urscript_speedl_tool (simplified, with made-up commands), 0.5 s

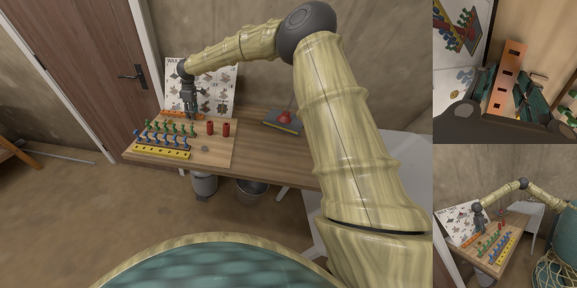R -138 438 710, 0 100 0, -21 0 -98, 46. Base. Camera 477, 0 69 72, 100 0 0

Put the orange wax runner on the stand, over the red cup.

speedl(in_tool([0.000, -0.001, 0.000, 0.01, 0.00, 0.00]), a=5)
rq_move(200)
set_base([0.000, 0.000, 0.000])
